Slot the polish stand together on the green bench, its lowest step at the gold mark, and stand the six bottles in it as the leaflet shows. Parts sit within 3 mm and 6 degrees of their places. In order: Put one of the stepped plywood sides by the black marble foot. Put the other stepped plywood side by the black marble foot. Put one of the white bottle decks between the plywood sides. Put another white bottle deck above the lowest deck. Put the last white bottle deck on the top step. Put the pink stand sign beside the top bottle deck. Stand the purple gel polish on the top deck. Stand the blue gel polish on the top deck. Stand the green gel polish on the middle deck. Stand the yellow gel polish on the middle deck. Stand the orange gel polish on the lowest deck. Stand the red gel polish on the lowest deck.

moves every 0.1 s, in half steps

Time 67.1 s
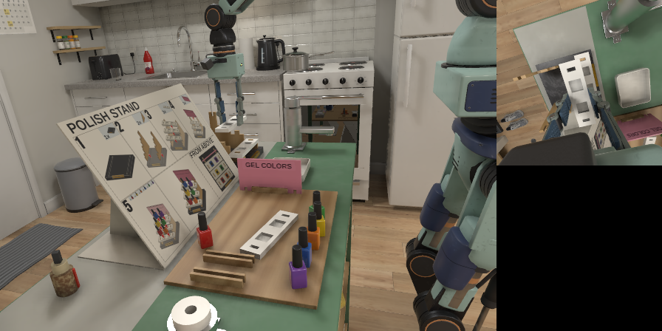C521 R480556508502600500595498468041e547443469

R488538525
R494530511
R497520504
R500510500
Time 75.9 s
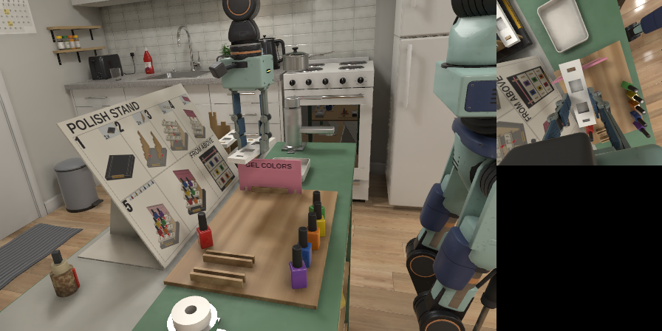C521 R496553435501600500589499454041e560424428

R491478602500496500500
R491482604500496500500
R490486606
R489486603502498500500
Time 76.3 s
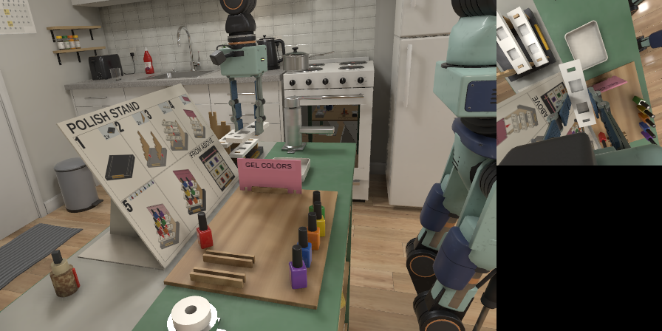C521 R494548461501600500590499456041e559423439

R487488603502496500500
R485490603500496500500
R483492603500496500500
R477494602502496500500
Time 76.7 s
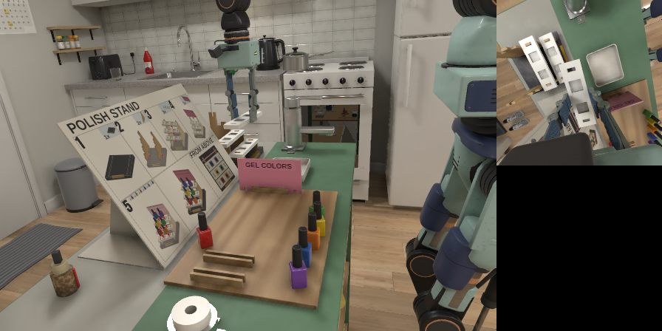C521 R490546484501600500591499459041e556426451

R469496601502496500500
R463500598500494502500
R454504590500494502500
R446508581502494502500
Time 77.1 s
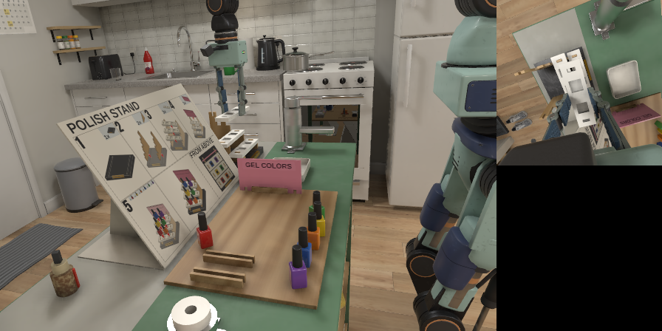C521 R483546502501600500593499463041e550436463

R440514564502494500500
R442520548500494502500
R451524529502494502500
R465526517502496502500
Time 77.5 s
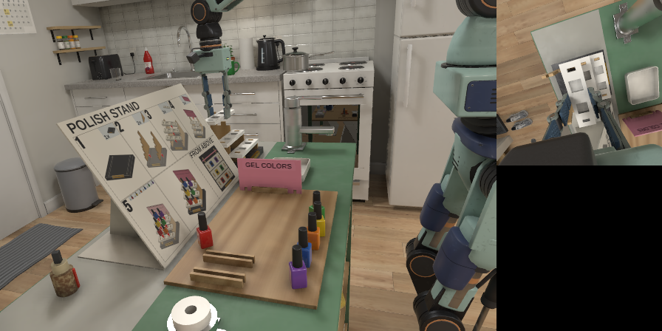C521 R471550513502600500594498467041e543452473

R481524507
R492518503
R498510500
hold
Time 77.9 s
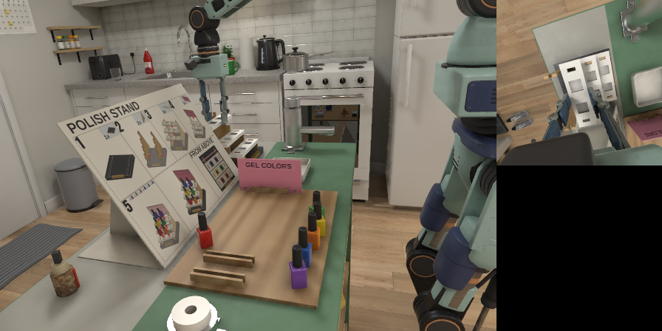C521 R469555514501600500595499468041e541458474

hold
R500498498500498500500
hold
hold
R498500502
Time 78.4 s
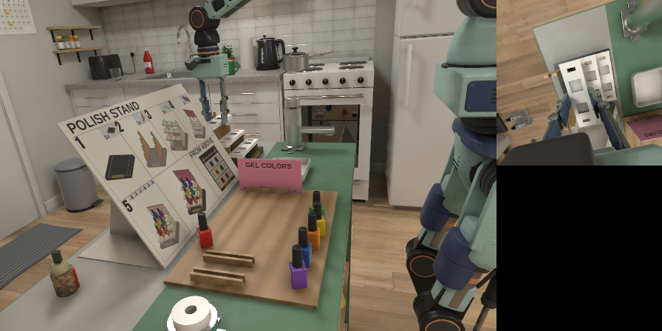C521 R469555514501600500595499469041e541457474

R496502501
R493506503
R494508501
R498510502
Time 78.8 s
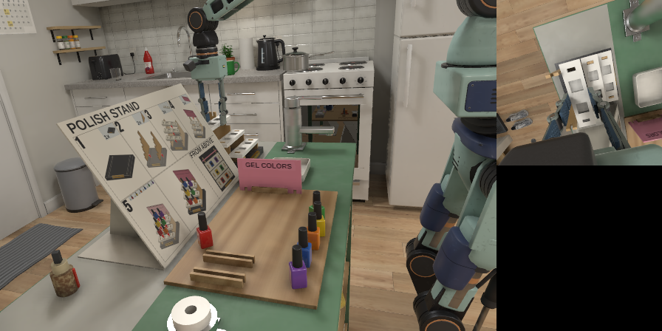C521 R467555515501600500595499469041e541460475

R500510500
R500510500
R500512500
R500512500
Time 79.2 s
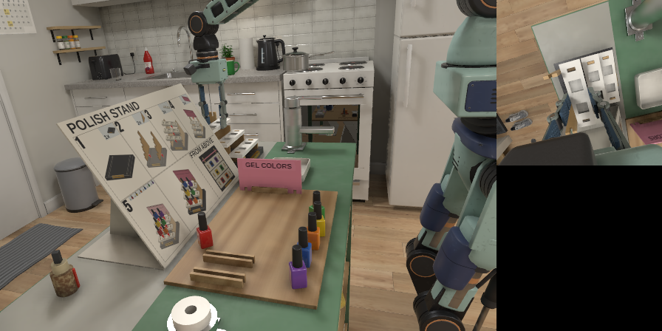C521 R467558515501600500595499469041e540461475

R500510500
R500510500
R500508500
hold
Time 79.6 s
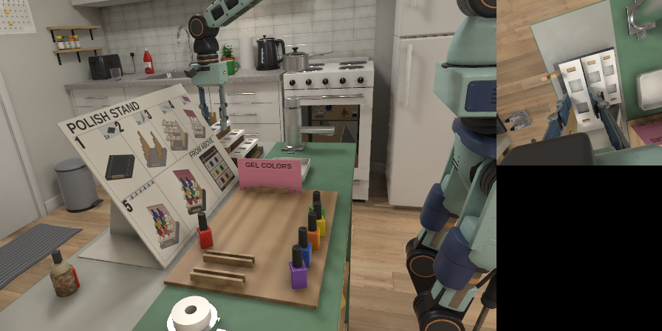C521 R467560515501600500595499469041e540462475

hold
R500500500
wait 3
R500500500500500500511
hold
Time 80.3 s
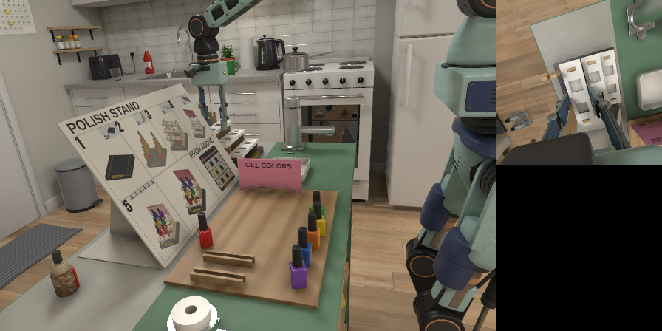C521 R467560515501600500595499469049e540462475

hold
hold
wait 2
R503488496500494498500
R505474491500486498500
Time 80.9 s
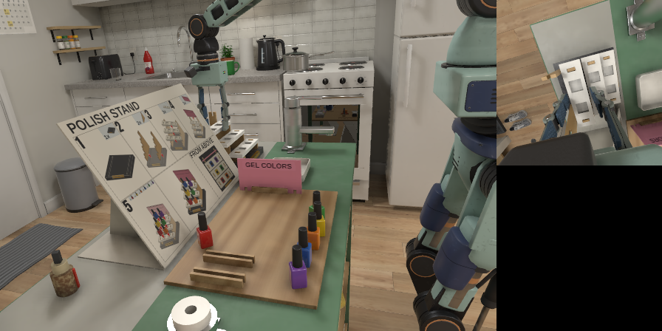C521 R468559514501600500595499470052e540461475

R509468481500476500500
R514470476500468500469
R519472466500466500500
R522474461500466500500
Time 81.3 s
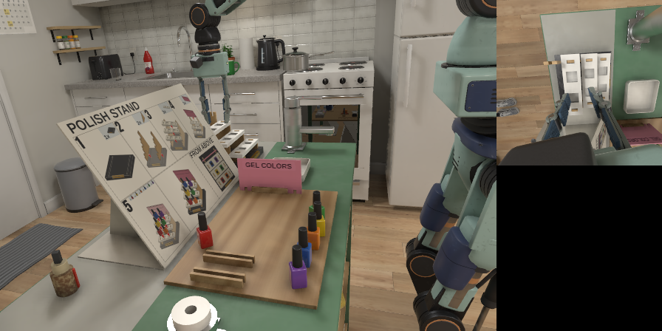C521 R470552509501600500600499492039e543451471

R527474453500464500500
R530478450498464498500
R532480446500464498500
R533484442500466500500
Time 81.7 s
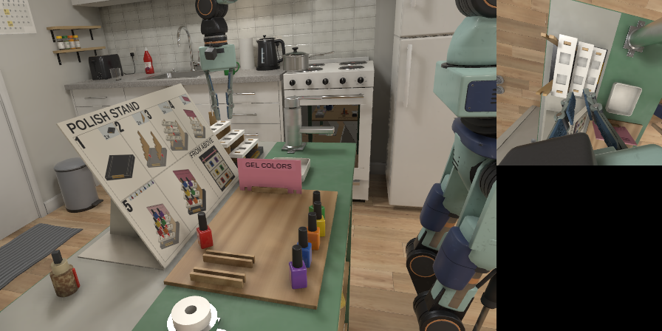C521 R477547498501600501598499519021e548439465

R537486439500466500500
R539490439500464498500
R538494437498464498500
R538498433498464498500
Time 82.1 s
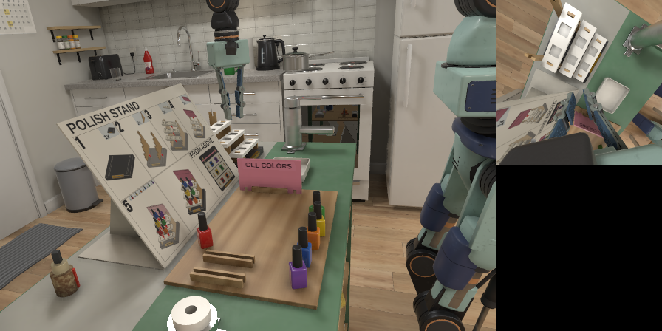C521 R484545486501600501591499542021e555428459

R538502433500466498500
R539506431500466500500
R537510431500464500500
R534514432500466498500
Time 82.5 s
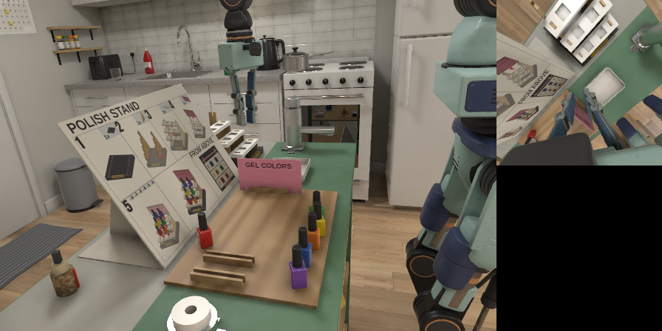C521 R494546469500600501574499568021e560421454

R533520430498466498500
R530526432498464500500
R525530437500464500500
R523536443500466500500
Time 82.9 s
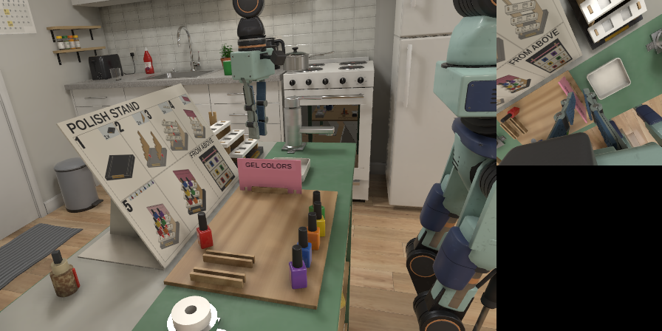C521 R500552455500600501552499585021e562420449

R519542450500466500500
R516546462500466500500
R510546473498478498500
R507544483498490498500
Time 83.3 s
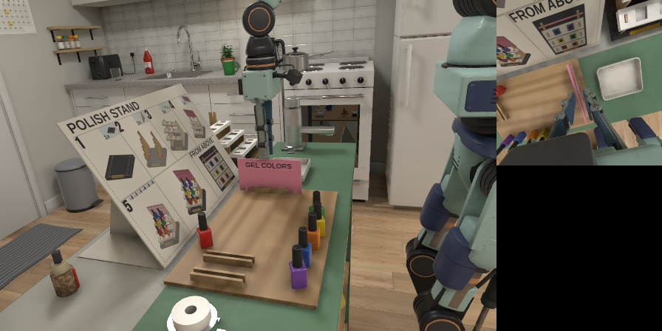C521 R503561446500600501533499595021e558423447

R501534492
R502524498
hold
R500502502
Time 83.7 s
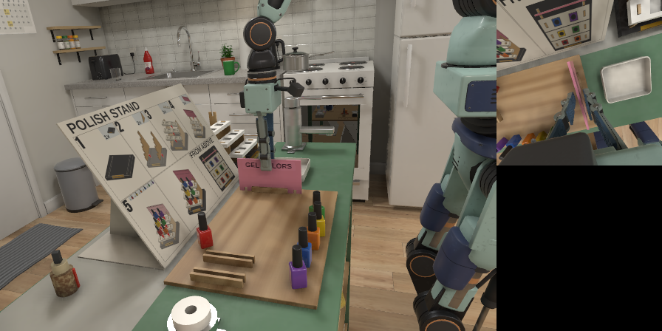C521 R504567445501600501530499595021e555426447

hold
hold
R500506498
R500514498
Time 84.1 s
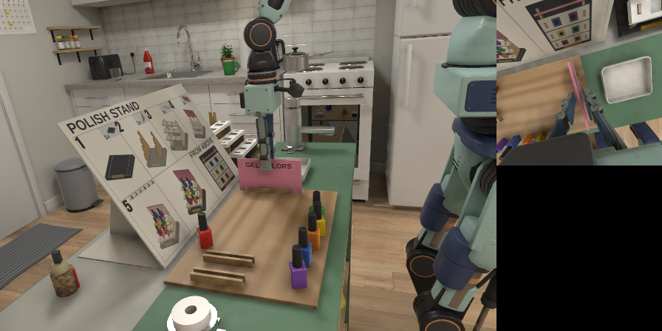C521 R504568445501600501530499595021e555427447

R500516500
R500512500
hold
hold
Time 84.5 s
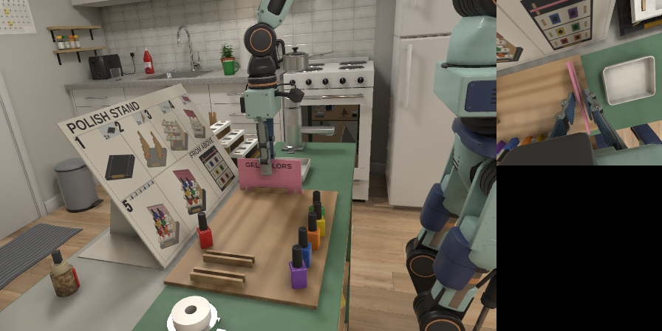C521 R504570445501600501530499595021e554428447

R500500500500500500478
hold
hold
hold
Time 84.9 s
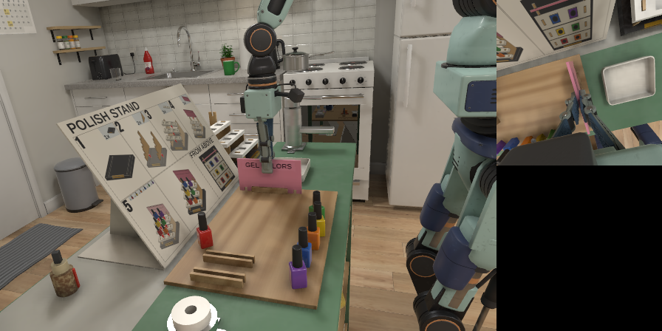C521 R504570445501600501530499595004e554428447

hold
hold
hold
hold
